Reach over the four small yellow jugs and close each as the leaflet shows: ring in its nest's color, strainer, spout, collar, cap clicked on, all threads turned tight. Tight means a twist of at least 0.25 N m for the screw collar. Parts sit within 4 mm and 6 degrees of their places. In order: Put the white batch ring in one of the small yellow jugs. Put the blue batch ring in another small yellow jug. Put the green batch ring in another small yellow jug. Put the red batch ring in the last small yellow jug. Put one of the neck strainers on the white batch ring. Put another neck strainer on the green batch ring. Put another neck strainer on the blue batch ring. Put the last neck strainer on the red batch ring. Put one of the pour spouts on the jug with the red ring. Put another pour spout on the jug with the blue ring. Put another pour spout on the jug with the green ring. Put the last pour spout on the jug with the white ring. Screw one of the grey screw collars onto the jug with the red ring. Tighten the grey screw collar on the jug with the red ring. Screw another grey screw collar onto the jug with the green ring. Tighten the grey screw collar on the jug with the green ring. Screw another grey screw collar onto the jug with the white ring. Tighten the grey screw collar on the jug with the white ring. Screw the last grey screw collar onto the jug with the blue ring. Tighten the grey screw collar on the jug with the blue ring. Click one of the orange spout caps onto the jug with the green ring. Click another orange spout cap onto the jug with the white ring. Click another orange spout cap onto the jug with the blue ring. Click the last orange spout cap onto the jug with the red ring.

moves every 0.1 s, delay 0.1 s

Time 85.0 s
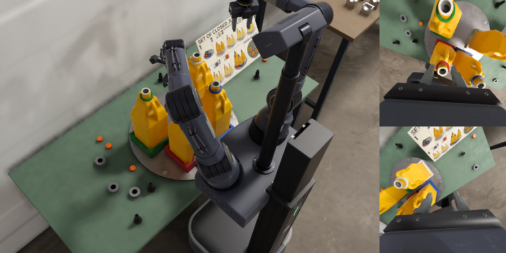C555 R555786583500600500595500530053e612724532 L493801501500600500540500591042e509723426

B499444588
B499446585
B499444587
B498447583
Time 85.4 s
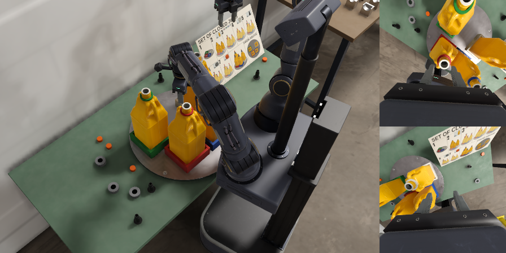C555 R539786591500600500585500552053e607724557 L499801496500600500516500599042e534723428

B498450578
B498452575
B499455570
B499460563
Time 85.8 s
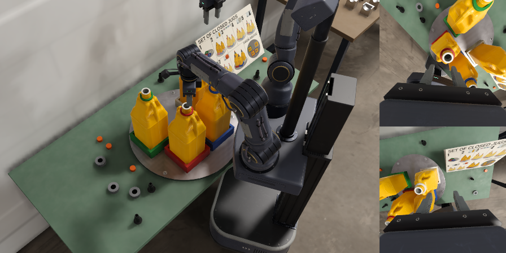C555 R524786595500600500571500570053e598724576 L506801493500600500494500600042e554723434

B498465554
B498469547
B498475539
B499481531
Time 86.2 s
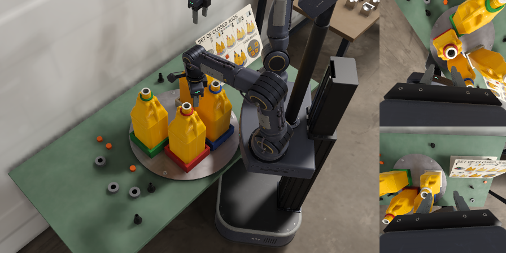C555 R512786596500600500559500581053e590724587 L511801493500600500478500598042e566723441

B499487521
B499493511
hold
hold
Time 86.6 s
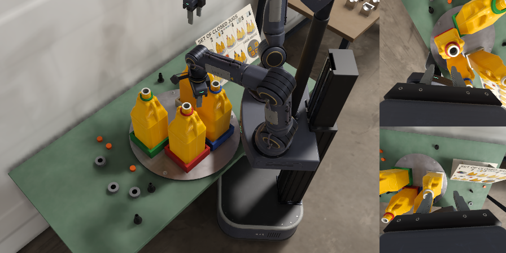C555 R509786596500600500556500583053e587724590 L512801492500600500474500597042e570723443

hold
hold
R503501500500500500489 L500500499
R510507501500501500500 L493504493500501500500
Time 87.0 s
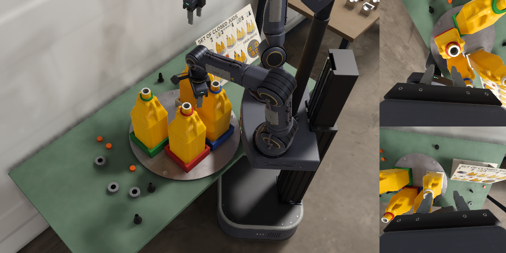C555 R509786595500600500556500583053e588724590 L512801492500600500474500597042e570723443

R518515504 L484509485
R527524506500502500500 L473513477500502500500
R534530508500502500500 L467516473500503500500
R538533508500502500500 L465521472
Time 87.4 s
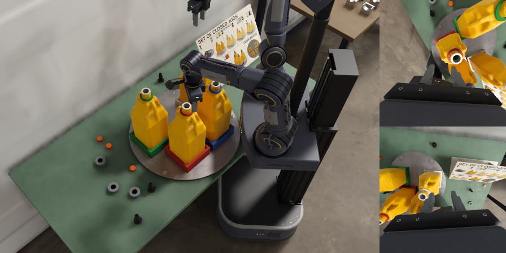C555 R519796598500600500558500582042e596724590 L502806484501600500477500597042e564724443

R540535509500502500500 L465527471500502501500
R540536510500502500500 L467531473500503501500
R538536509500503500500 L469534475
R537537509 L471538477500502501500
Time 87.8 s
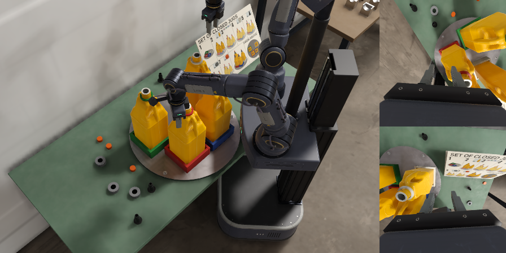C555 R533809602500600500560500580042e607725589 L489816474501600500480500598042e553728444

R536538509500502500500 L473540478500502501500
R536539509500502500500 L476542480500503500500
R536540510501503500500 L478544481500503500500
R534540510 L479545483500502501500
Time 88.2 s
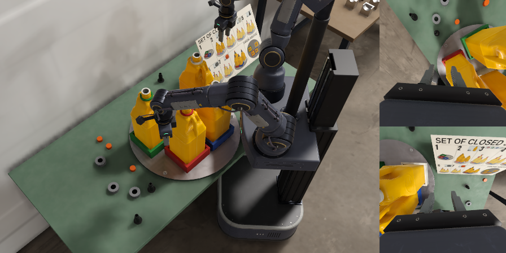C555 R548825606500600500563500578042e611725587 L478834465501600500483500599042e540736445

R534541510500502500500 L480546484500502501500
R533540510500502500500 L482547485500502501500
R534540511500503500500 L483548486500503501500
R533540511 L484548487500503501500
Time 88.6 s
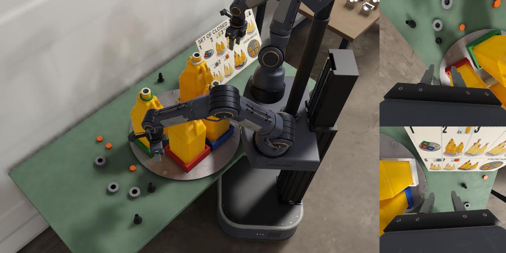C555 R561842610500600500565500576042e604724587 L470853459501600500486500599042e528747444

R533540510500502500500 L485548488
R532537510500502500500 L487547489500502500500
R532534511501502500500 L489544490500502501500
R529530511 L492536493500502501500
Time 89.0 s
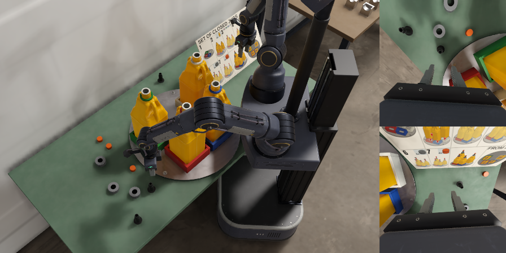C555 R574858615500600499568501574042e585726595 L464873454501600500490500599042e517761443

R526527509501501500500 L496527495
R524525508 L497522496500502500500
R523524507 L498517497
R524526507 L499512499
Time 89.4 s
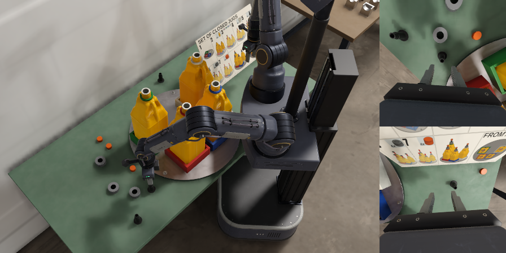C555 R584870618500600500568500573042e584735610 L462885452501600500493500600042e513769443

R525527508 L499507499500500501500
R524529507 L500505499
R521529506
R516526504
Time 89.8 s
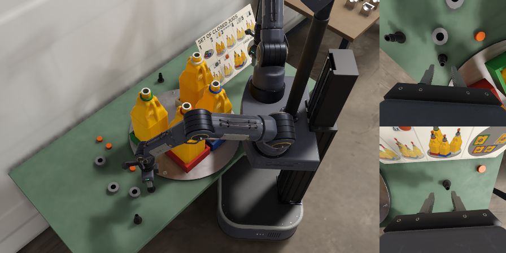C555 R593882622500600500568500573042e596746624 L461888452500600500493500600042e512771443

R509516502
R503508500
hold
hold
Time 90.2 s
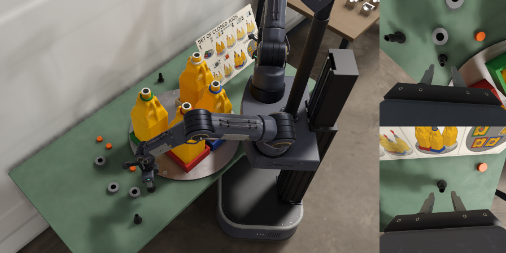C555 R596888623500600500568500573042e599751628 L461888452500600500493500600042e512771443

hold
hold
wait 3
L501514499
L501528499
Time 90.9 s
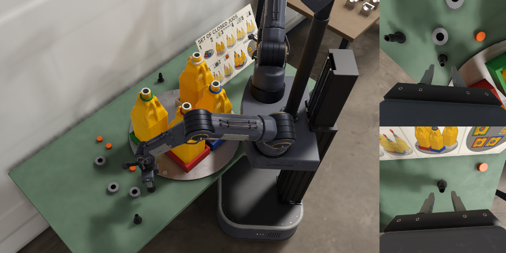C555 R596888623500600500568500573042e599751627 L461892452500600500493500600042e512772443

L502533499
L501527500
L501521500
L500516499
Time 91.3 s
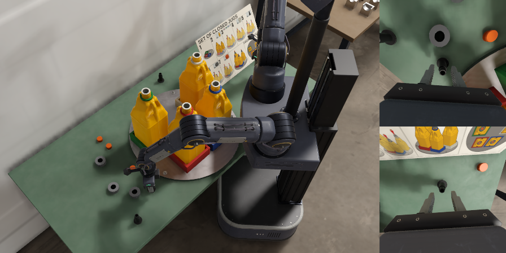C555 R596888623500600500568500573042e599751627 L461902452500600500493500600042e508781443

L501509499
hold
hold
hold
L500499499500500500460
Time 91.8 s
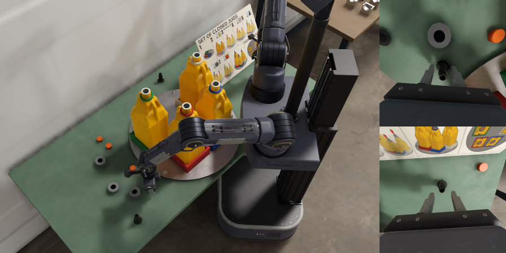C555 R596888623500600500568500573042e599751627 L461904452500600500493500600042e508783444

L500499499500500500460
L501499500500500500460
L501499500
L501499500500500500460
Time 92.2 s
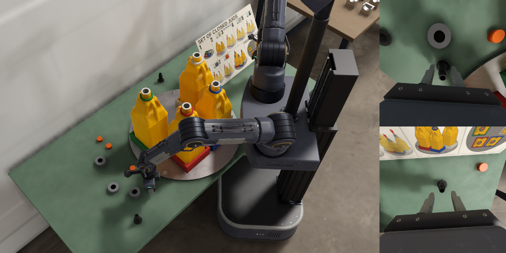C555 R596888623500600500568500573042e599751627 L461904452500600500493500600025e508783444

hold
hold
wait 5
L500488499
L501475500
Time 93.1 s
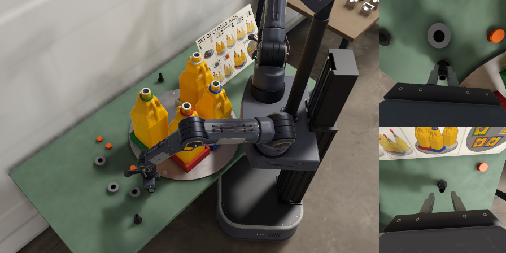C555 R596888623500600500568500573042e599751627 L461904452501600500493500600020e508782444

L503461503
L506454506
L508448508
L511447510e520461498
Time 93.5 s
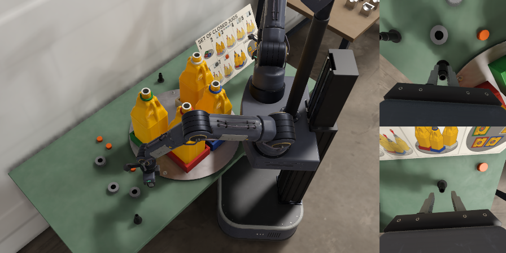C555 R596888623500600500568500573042e599751627 L463887453500600500493500600020e514767444

L512447512e523461499
R500499499 L513446513
L514446514
L515448515
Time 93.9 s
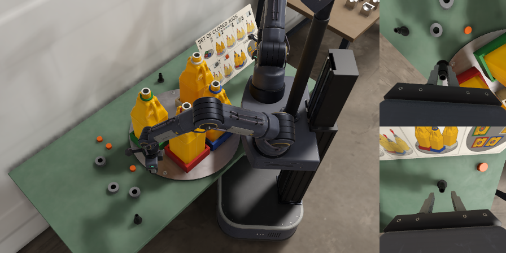C555 R596888623500600500568500573042e599751627 L468863459500600500493500600020e524751445

L515448516
L516447517
L517448518
L518449519
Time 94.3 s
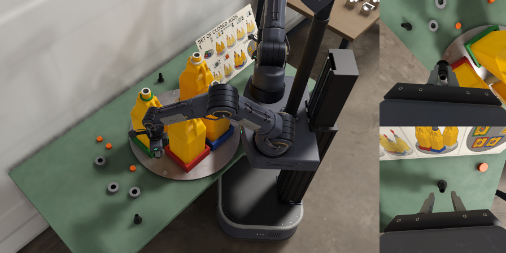C555 R596888623500600500568500573042e598751627 L473844466500600500493500600020e536739446

L519451520
L520452520
L521453521
L522454523
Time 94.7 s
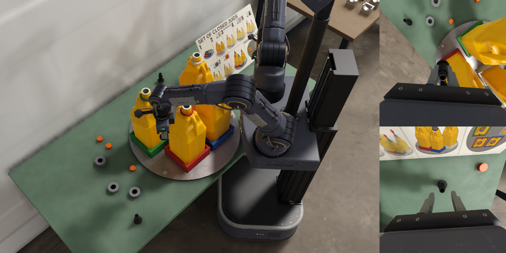C555 R596888623500600500568500573042e598751627 L481824474500600500493500600020e547731447

L524455526
L526457527
L528460529
L528464530
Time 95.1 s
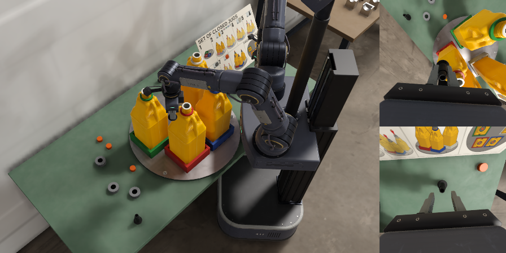C555 R596888623500600500568500573042e598751627 L490806485500600500493500600020e557726448

L526470528
L522479523
L515489514
L508496507
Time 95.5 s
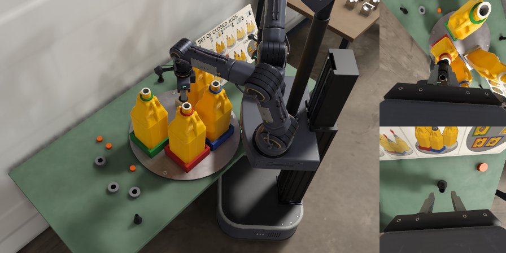C555 R596888623500600500568500573042e598751627 L500794497500600499493501600020e561724449

L504499502
hold
hold
hold
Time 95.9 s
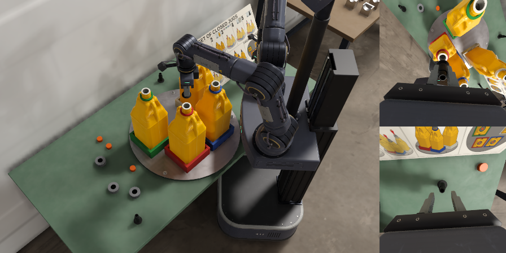C555 R596888623500600500568500573042e598751627 L501794498500600500493500600020e561724449

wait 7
R500514499 L500515498
R499528499 L500529498
R499533499 L501533498
R499528500 L501525498
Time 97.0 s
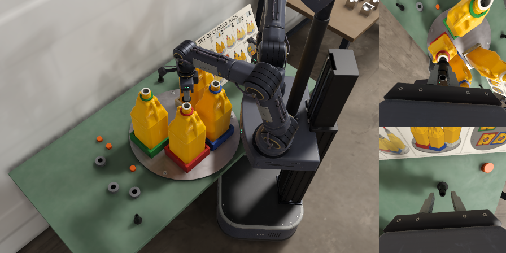C555 R596897623500600500568500573042e600761634 L501803498501600499493501600020e559725450

R500522499 L501517498
R501516499 L501510499
R501508499 L501504499
L501501498
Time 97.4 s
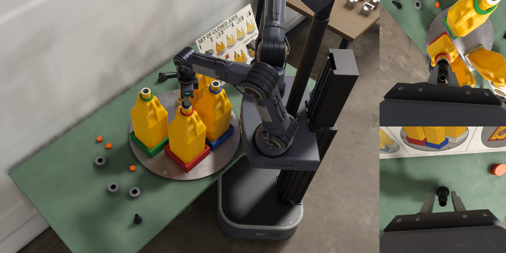C555 R596904623500600500568500573042e601769638 L501809498500600500493500600020e558725450

hold
hold
L501501499
L501503500
L500505499
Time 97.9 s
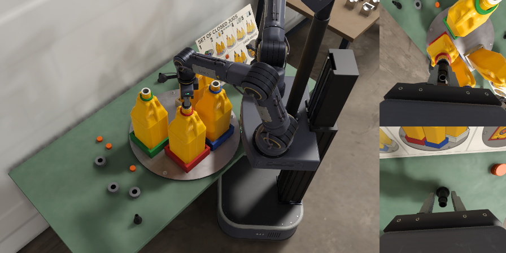C555 R596904623500600500568500573042e601769638 L501809498500600500493500600020e558725450

L500505499
L501504499
hold
hold
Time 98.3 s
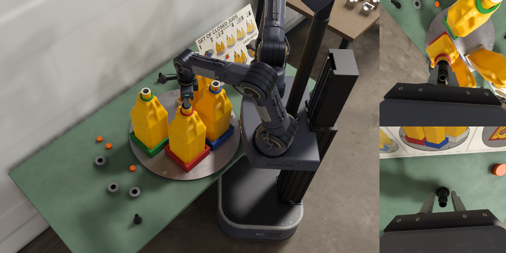C555 R596904623500600500568500573042e601769638 L501811498500600500493500600020e558725450

R500500499500500500460 L501500499500500500517
R500500499500500500460
R501499500500500500460
R501499500500500500466
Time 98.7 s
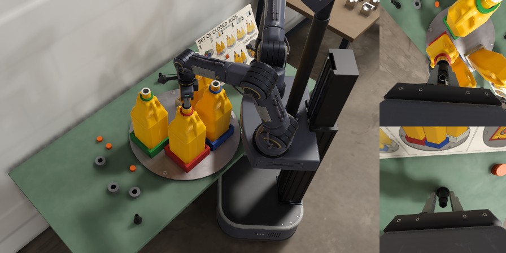C555 R595904623500600500568500573020e601769638 L501811498500600500493500600034e558725451

hold
hold
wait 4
R501487499 L501488498
R500474499 L499476498500500500505
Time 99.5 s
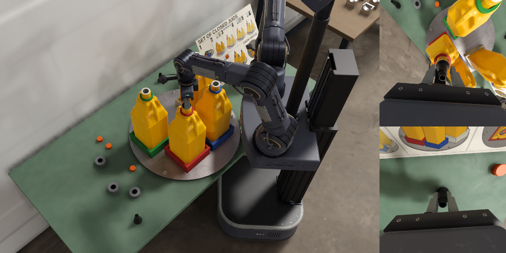C555 R595903623500600500568500573020e601767637 L501809498501600499493501600037e558725450

R498461499 L492470498
R495454500 L482474497
R491448501 L469493492500499500500
R488447500 L461514485
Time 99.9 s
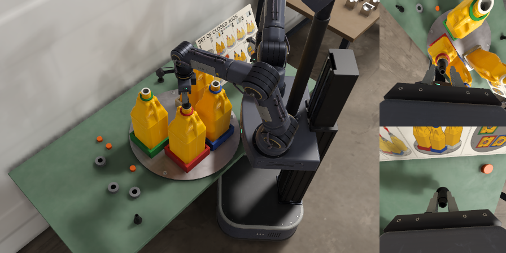C555 R594888623500600500568500573020e595748625 L496800497500600500493500600042e556726451

R484446499500499500500 L461529478
R482447497 L466534473501499501500
R480447496 L473536470
R479447494 L477538467500499501500
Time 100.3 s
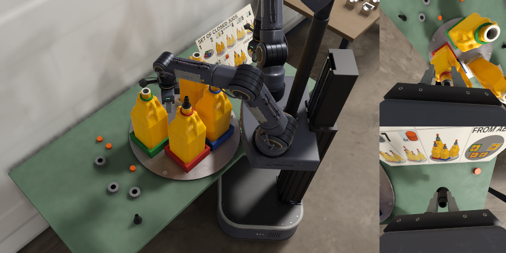C555 R586863622500600500568500574020e587729601 L479814487500600500491500600042e546731452

R479450491499499500500 L480537466
R478451490500497500500e545484449 L481538465
R477451488500497499500 L483537464500499500500
R476452485500497499500 L484538463
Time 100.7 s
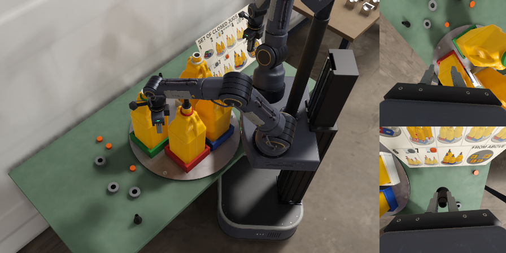C555 R577843618500600500566500575020e604722579 L472829473500600500490500600042e538737449

R473454481500496500500 L485538462
R473456478500496500500 L485537462500499501500
R472458475500497500500 L486535462
R472461472499497500500 L486535463
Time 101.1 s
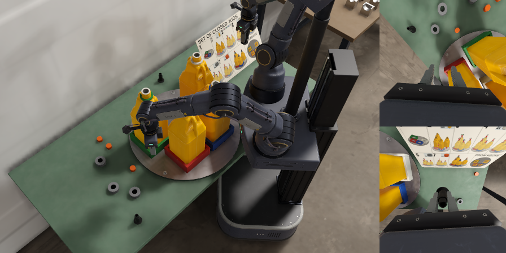C555 R567827611500600501562499578020e617723568 L466843459500600500489500599042e530744444

R471463469499497500500 L486536462
R471465466499496500500 L486537461500499500500
R472469462499496500500 L486535461
R473471459499496501500 L485535461500499501500
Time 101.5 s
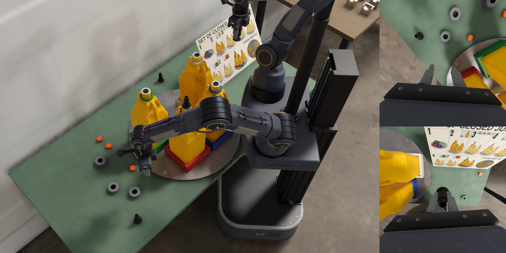C555 R556812598500600501559499581020e622724568 L460858443501600500488500599042e522755437

R473474457499497501500 L485535461
R474477456499497500500 L486535462500499501500
R475480453499496500500 L485537462
R477482451500496500500 L485536464
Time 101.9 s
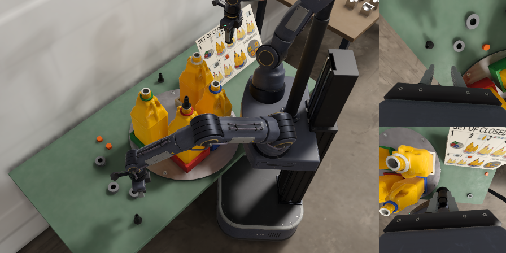C555 R545802580500600501555499583020e620724573 L454873427500600501487499599042e516771430

R479485450499497500500 L488532470499499500500
R481487449499497500500 L490527477
R483490448499497500500 L494518487
R484491447499496501500 L497510494
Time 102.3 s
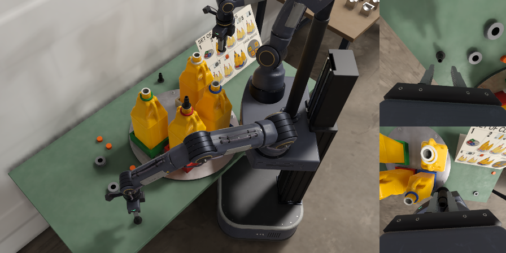C555 R537796559501600501551499586020e609723582 L449886415501600500486500599042e513785427

R486493445499496501500 L499503498500500501500
R489495446499496500500 L501501500
R493497452499497500500
R497499462499497500500
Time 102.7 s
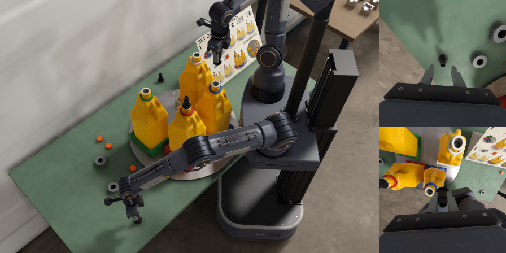C555 R532794537501600501547499588020e582726594 L448888414500600500486500599042e513786427

R500501474
R501502486
hold
R501500499
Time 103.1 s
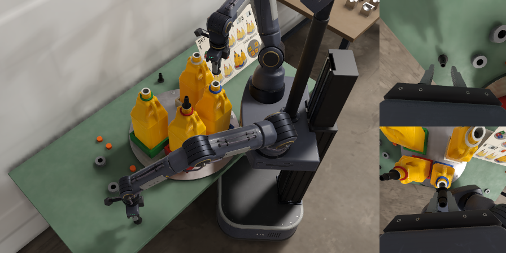C555 R531794528500600500545499589020e573728593 L448888414500600500486500599042e513786427

hold
R501500501500499500500
hold
hold
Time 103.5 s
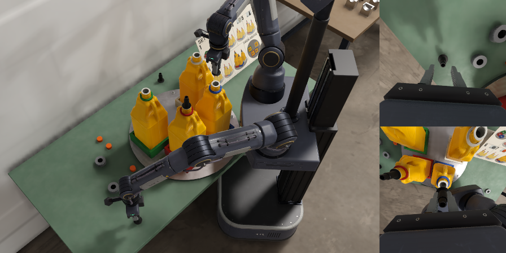C555 R531794528500600500544500590020e573728593 L448888414500600500486500599042e513786427

hold
hold
L501498502
R502500502
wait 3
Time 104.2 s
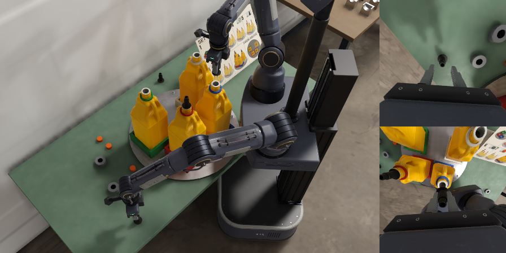C555 R531795528500600500544500590020e573728593 L448888415500600500486500599042e513785427

hold
L501499501
R501499501
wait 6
R502514499 L501513500
R502528499 L502527500
R502532499 L503534500
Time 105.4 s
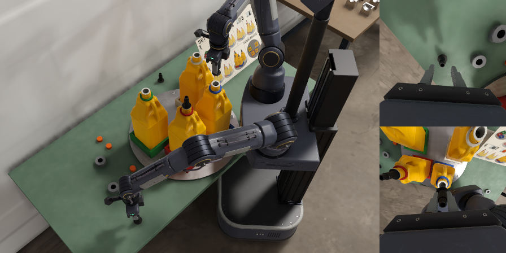C555 R531798528500600500544499590020e571728593 L449891415500600500486500599042e512790427

R501526500 L501528500
R502517500 L501521501
R501509501 L501515501
R501504501 L501509500
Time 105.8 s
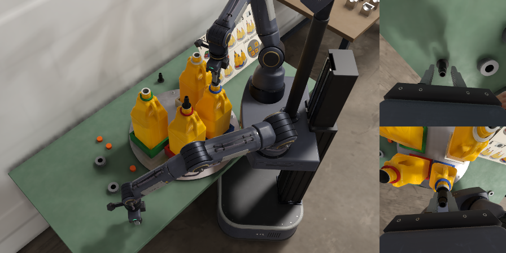C555 R531808527500600500544499590020e568729593 L449903415500600500486500599042e511798427

hold
hold
hold
R501501501
R501503500e496502502
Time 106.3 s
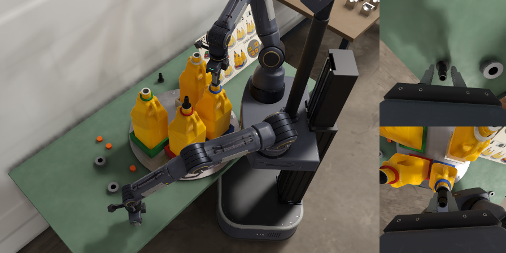C555 R531809528500600500544500590020e568729593 L449904415500600500486500599042e510799427

R501505500e494503502
R502506501e495503502
R502504501
hold
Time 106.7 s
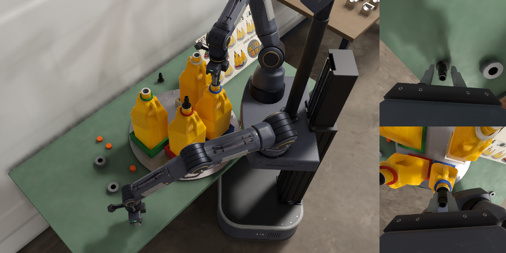C555 R532811528500600500544500590020e567730594 L449904415500600500486500599042e511799427

hold
R501500500500500500517 L501499501500500500460
L501499501500500500460
L501499501500500500460
hold
L501499500500500500473
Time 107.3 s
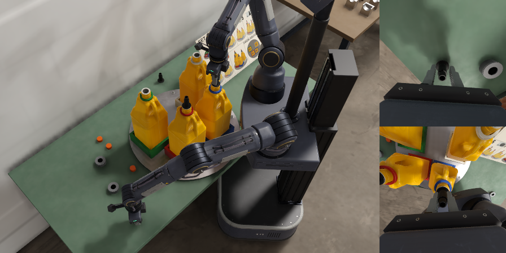C555 R531811527500600500544500590022e566730594 L449904415500600500486500599021e510799427

hold
R501499501
hold
hold
hold
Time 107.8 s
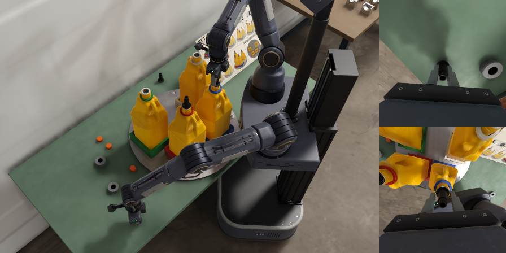C555 R531811528500600500544500590037e567730594 L449904415500600500486500599020e510799427

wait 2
R501488500 L501487501
R501476502500500500505 L501474502
R501465508 L501460506
R501463518 L502454511e506464500
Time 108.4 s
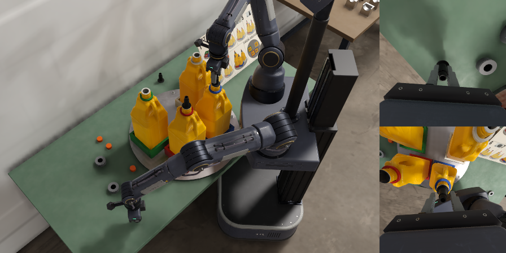C555 R531803528500600500544500590037e572728594 L449896415500600500486500599020e511791427

R499470534 L502448517
R497482549500499500500 L502448519
R495492556 L502448522
R493498557 L502448523
